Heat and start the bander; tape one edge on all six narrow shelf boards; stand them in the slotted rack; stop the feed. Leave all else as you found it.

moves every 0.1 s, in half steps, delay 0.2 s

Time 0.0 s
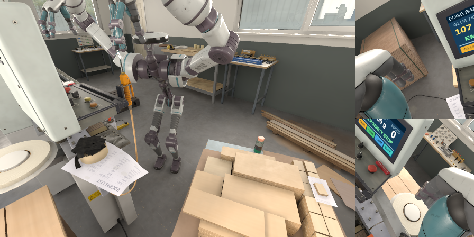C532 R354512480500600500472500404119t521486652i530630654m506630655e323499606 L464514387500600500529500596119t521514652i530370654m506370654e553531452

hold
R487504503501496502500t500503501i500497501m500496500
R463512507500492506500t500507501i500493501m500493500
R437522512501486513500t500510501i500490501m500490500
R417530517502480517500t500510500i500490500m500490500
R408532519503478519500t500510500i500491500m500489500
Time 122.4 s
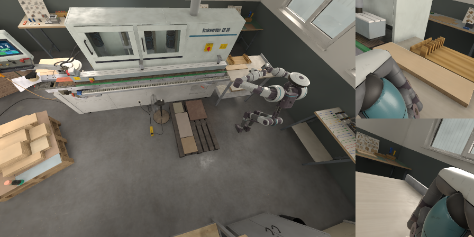C563 R933859715502586551544454577000t530554600i526560654m508555593e999833631 L855847670527575561589504455000t529446600i526440654m509445593e762832584

R611488478e596472422 L531514505504500501500
R611488478498498501500 L529514505504498501500
R613488477 L529514505505498503500
R613488477500498500500 L530514503507500502500e523510524
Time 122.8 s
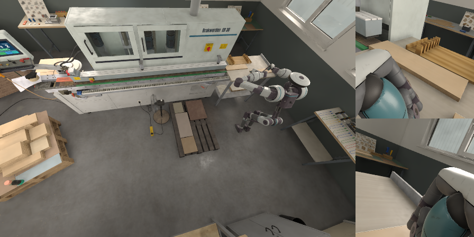C563 R959857710501586551542454578000t530554600i526560654m508555593e999828614 L862850672526573564590506456000t529446600i526440654m509445593e767835590

R609490479 L530514503
R603490481500498500500 L527510504504500501500
R583492483e548468423 L516508503
R561494488
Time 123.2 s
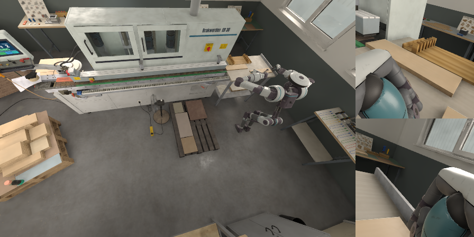C563 R979855706501586551541453578000t530554600i526560654m508555593e999823595 L867852672525571566589509456000t529446600i526440654m509445593e771838594

R532496494 L500500500
R512498498
hold
hold
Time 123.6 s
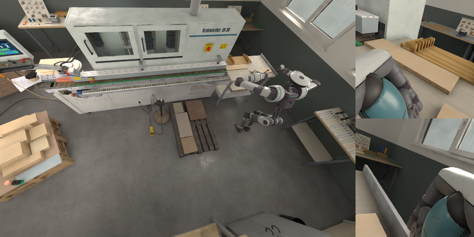C563 R989854704500586551541454579000t530554600i526560654m508555593e999819587 L869853672525570567590509456000t529446600i526440654m509445593e772838595

hold
L500500500
R498500501
hold
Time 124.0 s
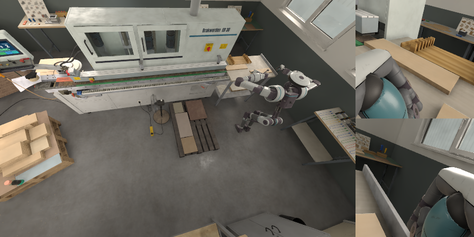C563 R990853704500586551541454579000t530554600i526560654m508555593e999819587 L869853673525570567589509456000t529446600i526440654m509445593e772838595

hold
hold
R496516512 L509514514
R490532522500498500500 L517530526502498499500
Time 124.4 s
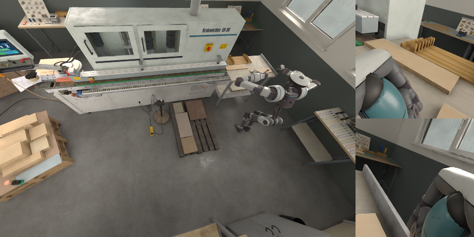C563 R989853704500586551541454579000t530554600i526560654m508555593e999819587 L869853673525570567589509456000t529446600i526440654m509445593e772838595

R491546524 L520544527e522522516
R495548516 L513548521500498500500e516520510
R497548505 L508548510e509520501
R497546499 L501548502e502522493
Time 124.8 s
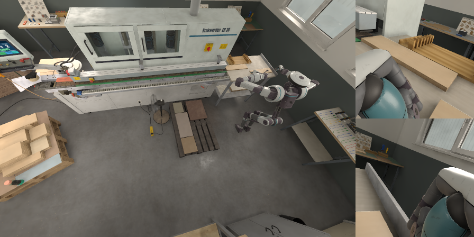C563 R988860708500586550540454579000t530554600i526560654m508555593e999823590 L872860677524570567590509457000t529446600i526440654m509445593e776842598

R499542498 L499546498e499520490
R500536500 L497540499
R496522499498500507500i500499500 L501524502
R488512496495500516500
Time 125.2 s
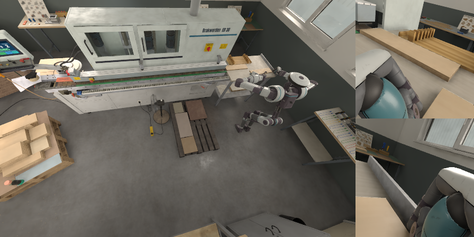C563 R988869708500586551540454579000t530554600i526560654m508555593e999825590 L872869678524570567590509458000t529446600i526440654m509445593e776846596

R484510495492500528500m500499501 L494502500
R479510494491498537500 L484504497
R475510494489498542500i500497499 L475504494i499500500
R472512492489498542500m500499502e506492487 L470504493
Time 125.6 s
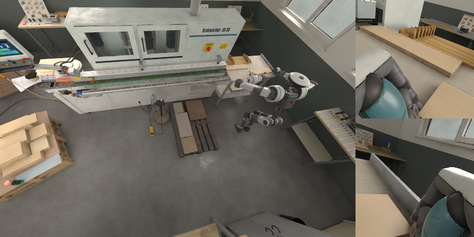C563 R984871707486587547547464581000t530554600i526561654m508554592e999825589 L871871678524570567590510458000t529446600i526440654m509445593e775847595

R472514492489500542500i501496499e508490487 L469504495
R477518493487500544500i501496499m501500501 L473506496
R484522497485498545500i501495498 L482506497i500501499
R497516503487498544500i501494498m501501500 L494506500i500502499
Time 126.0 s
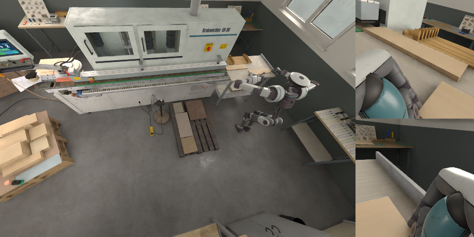C563 R979870705465584542553481582000t530554600i525562654m508554594e999823586 L865871676524570568590510458000t529446600i526439654m509445593e770846589

R508512504490500535500 L499508503i500503499e497494499
R514512504493500523500 L505508503
R508514499i501494498 L514508504i500504499
R499516496496502512500i501493498m501503502 L523508505i500504499
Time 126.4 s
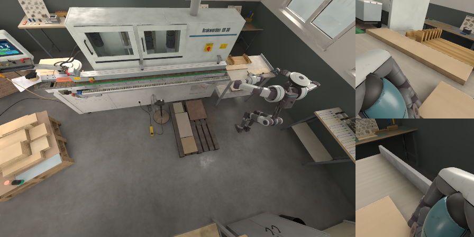C563 R975871704447577537555498584000t530554600i526561654m508552591e999822583 L862871675524569568590510458000t530445600i525438654m509445593e768845588

R492516490 L530508503i501506498
R486516484m500503503 L536508501i501508498
R484516482m500503503 L538510500i502514496
R480514484i502489497 L538510500i503519495
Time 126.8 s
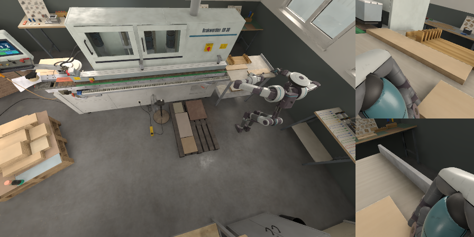C563 R975871703446576537556500583000t530554600i525567656m509554592e999822583 L864870675523569568591510459000t530445600i524429657m509445593e771846590

R476514485i503484495 L538510500i503522494e520504523
R473514483i503480494 L539510502i504526493
Ri504478494 Li505529492
Ri504476493m500499500 Li506534490
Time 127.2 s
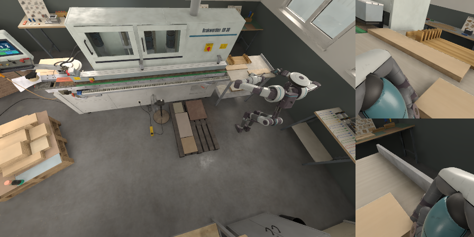C563 R974871701446575538557500582000t530554600i523575657m509556594e999822581 L867870674522570568591511460000t530445600i523420658m509445593e773846593

Ri504473492 L527510506i506538489
Ri505472491m500499499 Li506540487
Ri505470490 Li502541487
R470514493i506467489 Li501543485
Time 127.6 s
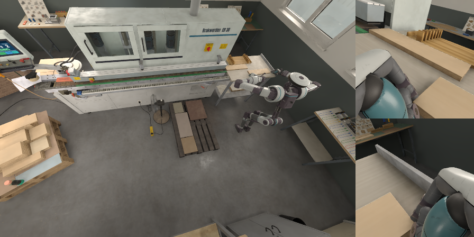C563 R975871700446575538558501581000t530554600i523575657m509555594e999822581 L867871673521570568592510461000t530445600i529418659m509445593e774847593

R471508495i506464487m500499499 L527500506i506544484
R469494495i507462486 L525492506i508543484
R467476502i507461485m499500500 L523476513i509544483
R463456510i507459484 L522456522e506476517
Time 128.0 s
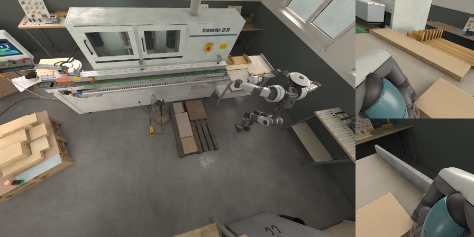C563 R975871700446575538558501581000t530554600i523576657m509554593e999822581 L868870673521570568591511461000t530445600i523423658m509445593e774847594

R459440518i508457483 L519438532i509542483e507466521
R454428528i508456482 L518426541e508462525
R450420540i508458482m501500500e475492552 L515418552i509541483e509460527
R444414548i508460482 L514414561e514458529
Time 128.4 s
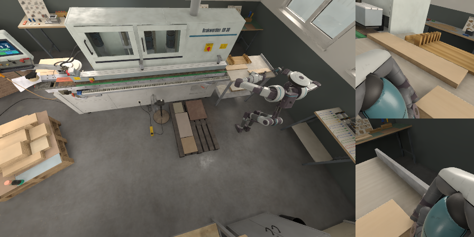C563 R975861704446575538559502581000t530554600i524572657m508554593e999821585 L866861678521571568592510461000t530445600i524427657m509445593e773840596

R433416552i507462483 L503416566i509542482e504456520
R415428549i507461482 L485428564e493460504
R389450541 L462448557i509543482e475470481
R367474531 L440474547i509543481e461482458
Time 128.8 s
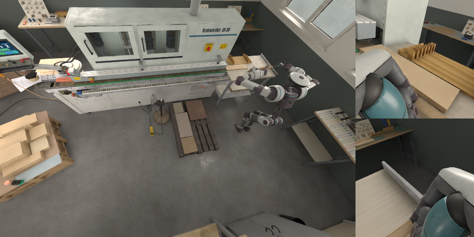C563 R971845716446575537559502581000t530554600i524569656m509554593e999819597 L862845689521571567592510461000t530445600i524427657m509445593e772831598

R354494525i508461481 L425490542504510499500i509543482e455488446
R351498522501494504500i508461481 L422498538e453494440
R353498521i508461481 L426498537503512497500i509544481e460494444
R355496521 L427496539i509544481e466494448
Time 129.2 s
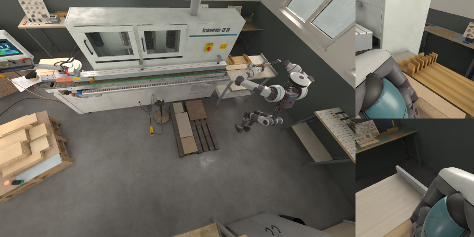C563 R952840724446575537559502581000t530554600i524568656m509554593e999821614 L843840698521571567591510461000t530445600i523426657m509445593e763828586

R355498521 L427494539e473490456
R353498519501494502500 L427496539i510544480
R353498519 L427496539504510499500i510544480
R353498519e392506569 L427498539i510544480e483494468
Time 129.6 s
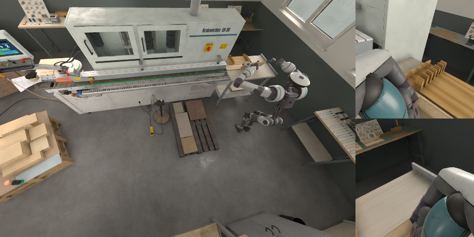C563 R931840731446575538559503580000t530554600i524568656m509554593e999823629 L821840705522571567591510460000t530445600i524427657m509445593e755826575

R355498521e392502563 L429496540504512499500i510544479e487492473
R357496520e389500558 L432494542e489492480
R369498524503494503500e396502549 L444496546
R387498529e408502539 L464496552
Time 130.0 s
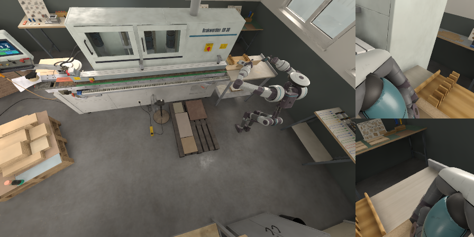C563 R909840738446575538560503580000t530554600i524568656m509554593e999823641 L799840713523571567590510459000t530445600i524429657m509445593e751824567

R411500538e422500530 L488498559
R430500544e432498525 L507500565
R443502544e443500519 L519500565
R449500538e449500517 L526500561
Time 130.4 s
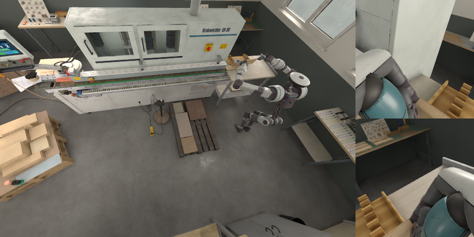C563 R894841749447575539560502580000t530554600i524567656m509554593e999823647 L784841724523571567590510458000t530445600i524429657m509445593e753823570

R453498524 L532498546
R458496506 L537498528
Ri507463482
hold
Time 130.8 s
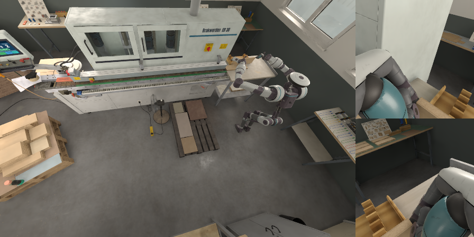C563 R893842756447575538560502580000t530554600i525567656m509554593e999823649 L782841731523571567590510458000t530445600i524430656m509445593e756824576

hold
hold
R460474488i507463481 L541474510
R462448487 L542448511
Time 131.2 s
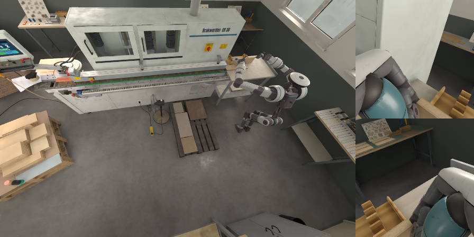C563 R893841756446575539561502580000t530554600i525567656m509554593e999823649 L782841731523571567590510458000t530445600i524431656m509445593e756824576

R460430499i507463482e470462512 L539430523i509541480
R456436514 L538436538
R450458546 L531458570e535482562
R444486571 L524484597e549488579
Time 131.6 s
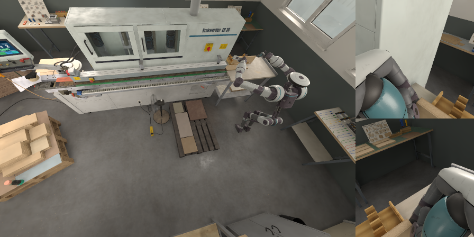C563 R893832758446575539560502580000t530554600i525566656m509554593e996817650 L781832733523570567590510458000t530445600i524431656m509445593e757821579

R438500588i507463481 L521498613e561496589
R439498590i507463481 L521498613e567496589
R439494583 L523494608e572490590
R441488576 L525488601
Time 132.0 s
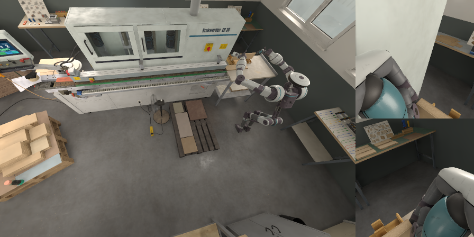C563 R889830775446575538560503580000t530554600i525565655m509554593e981813653 L778829750524571566590509458000t530445600i524432656m509445593e767819594

R442492561i507463481 L528488585i509540480
R445492544 L533492567
R451494516i507463481 L537492542i509540480
R454490496i507464481 Li509540480
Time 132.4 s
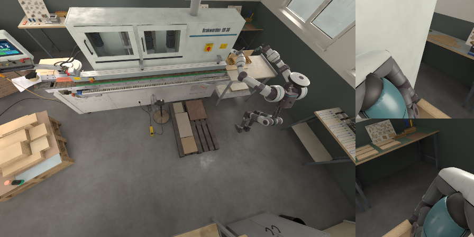C563 R886830792446575538560503580000t530554600i525563655m509554593e960809654 L774829767524571566590509457000t530445600i525433656m509445593e779817607

Ri507464481
hold
Ri507465481 Li508537482
B503500500
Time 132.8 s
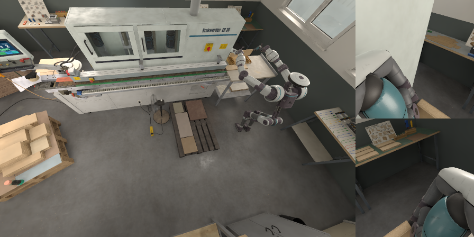C563 R887829795446575539560502580000t530554600i526561654m509554593e959809654 L774829770523570567590510458000t530445600i525434655m509445593e780817608

Ri507466481 Li508538481 B513501500
B526502500
B533502500
L546506525499508498500i509538480 B529502500
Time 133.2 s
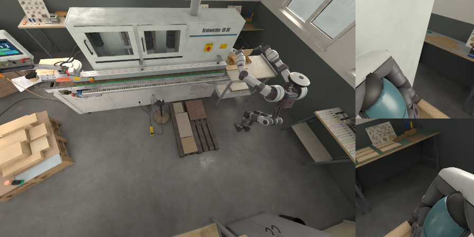C563 R886828797446574539560502580000t530554600i526560654m509554593e958809659 L773828772523570567590510458000t530445600i525434655m509445593e779817613

R451502493
L550482505
Li508537481
hold
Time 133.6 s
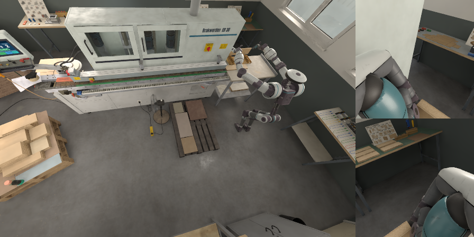C563 R884832810446575538560503580000t530554600i526560654m509554593e956809667 L771831785524571566590509458000t530445600i525435655m509445593e778817621

hold
hold
hold
hold
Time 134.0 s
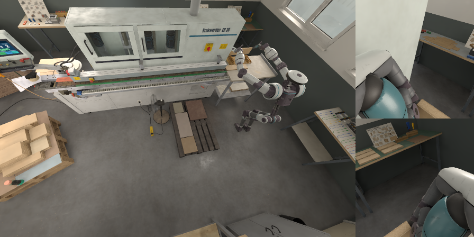C563 R884829806446575539560502580000t530554600i526560654m509554593e956809666 L771829781523571567590510458000t530445600i525434655m509445593e778817620

hold
hold
hold
hold
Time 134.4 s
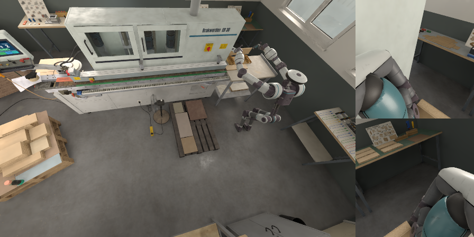C563 R884829806446575539560502580000t530554600i526560654m509554593e956809666 L771829781523571567590510458000t530445600i525434655m509445593e778816620

hold
hold
hold
hold
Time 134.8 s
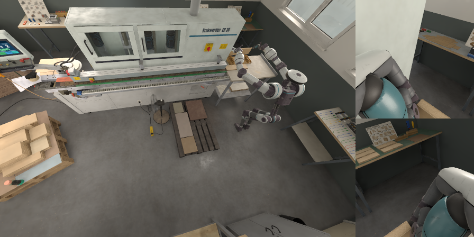C563 R884830807446575539560502580000t530554600i526560654m509554593e956809666 L771829782523571567590510458000t530445600i525434655m509445593e778817620

hold
L547494514
hold
hold
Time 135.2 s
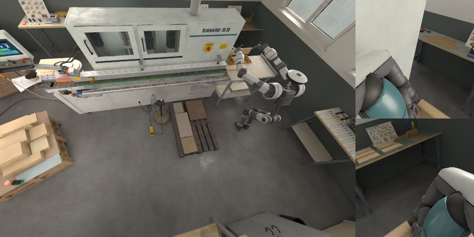C563 R884829807446575539560502580000t530554600i526560654m509554593e956809666 L771829782523571567590510458000t530445600i525434655m509445593e778817620

hold
R453500486i506467481 L548498511
R453510486 L550504511
R453516486 L548512511
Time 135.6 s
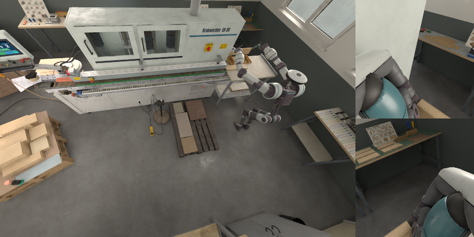C563 R884829807446575539560502580000t530554600i526560654m509554593e956809666 L771829781523571567590510458000t530445600i525434655m509445593e778817620

R454518488 L549514513
R454518488 L549518513
R453518486 L548516511
R453508486i507466481 L546508512
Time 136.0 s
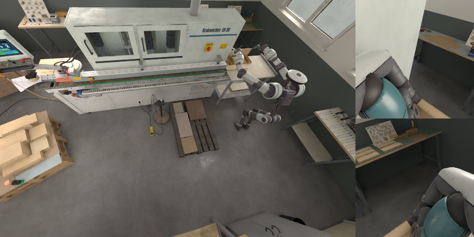C563 R884834807446575539560502580000t530554600i526560654m509554593e957812666 L771833781523571567590510458000t530445600i525434655m509445593e777819620

hold
L549492513
hold
L549496513
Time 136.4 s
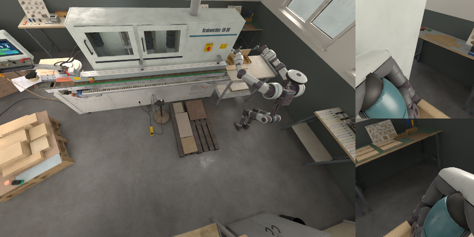C563 R884836807446575539560502580000t530554600i526560654m509554593e957813666 L771836781523571567590510458000t530445600i525434655m509445593e777820619

R454498490 L549508515
R455504492 L550522517
R454510490 L548528518
R450512489 L544526517
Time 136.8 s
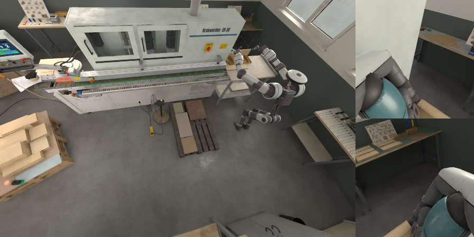C563 R884837807446575539560502580000t530554600i526561654m509554593e956813666 L771837781523571567590510458000t530445600i525434655m509445593e778821619

R445512487 L538516513
R441512486 L535506510
R444516485 L537498511
R451520487 L544494513
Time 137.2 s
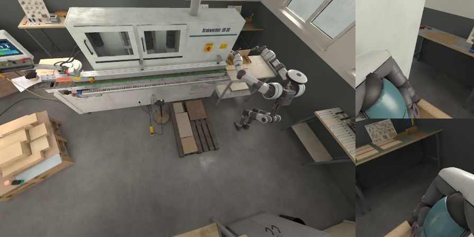C563 R883841807446575539560502580000t530554600i526561654m509554593e955815666 L770844782523571566590510458000t530445600i525434655m509445593e778824619

R456514487
hold
R453494486
Ri507466482
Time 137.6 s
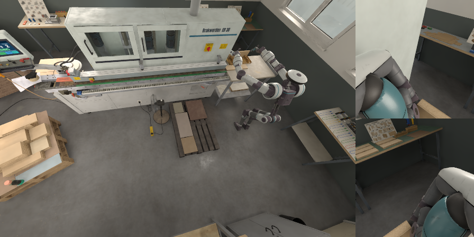C563 R883844807446575539560502580000t530554600i526561654m509554593e955817666 L770844782523571567590510458000t530445600i525434655m509445593e778824619

R454494488
R460502492 L543502515e511500509
R466508494i506468483 L539510517e511500509
R470510497i506469483 L535514516
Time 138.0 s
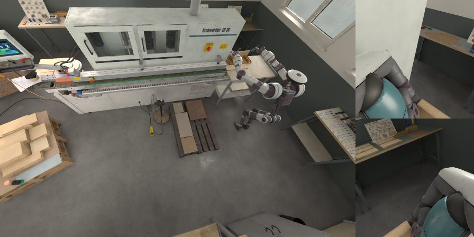C563 R883844807446575539560502580000t529554600i526559653m509554593e955817666 L770844782523571567590510458000t530445600i525434655m509445593e778824619

R473508501 L529516518i508537480
R479506507 L518516522
R490504514i505473484 L508516523
R500502519i505475485 L499512522i507529483
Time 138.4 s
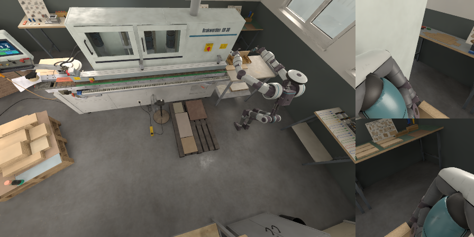C563 R884846808445574538559502581000t529553600i527555652m509554593e954818666 L769845783524570567590510457000t529446600i526443653m509445593e779824620

R508496518i505476485 L491504518i506526483
R511484513i504480487 L488492508i505522485
R513470506500500500500i503484490 L487474500t500498499
R511444494t500502499i502489493 L493444492i504515491
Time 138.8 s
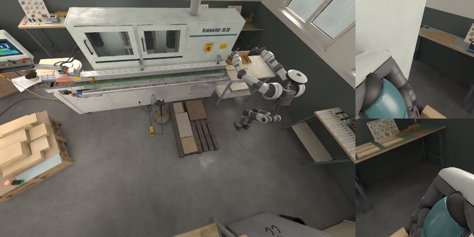C563 R886847812444574537558502582000t529551601i529544646m509554593e950816666 L766847786526570566589509455000t529448601i529457646m509445593e781824623

R509422482t500502500i499505502e539466504 L500422481t500498500i500499501e479466486
R510424459i498509504 L511422458i499492503e456470464
R515438436i498510504 L517436437i499491503e442484445
R512466429t501502499i498508504 L517464429i498490504e439498438
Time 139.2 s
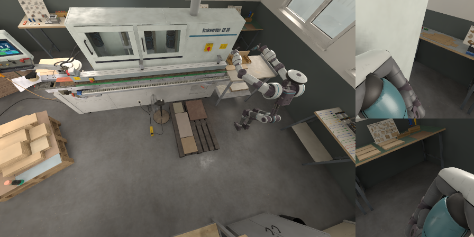C563 R888835811445574538558502581000t529552601i528546647m509554593e958811666 L765835783526570567589510455000t529448601i528454648m509445593e777818619

R500494435 L515488432500498500500t501498499i498493504
R488522432 L515512425499494498500i499497502
R482534422 L519522410499492498500
R483538409i500501500 L522522396499490498500e441514418
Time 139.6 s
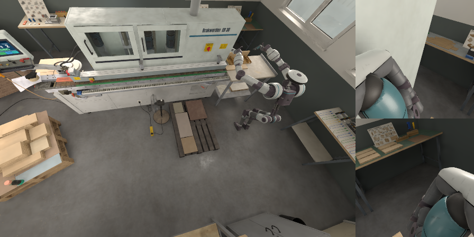C563 R889829796445574538558502581000t530554600i526557653m509554593e976814665 L769828769524570568590511457000t530446600i526443653m509445593e765820606

R482536401e559532487 L524518389497490499500i500498501e445506417
R481536399498500501500i500499500e553528487 L526518386497490499500i499497501e453504421
R480536401i500502501e544526487 L524520389497490499500e457506421
R480542401e538530487 L522526389497490499500i500501500e462504424
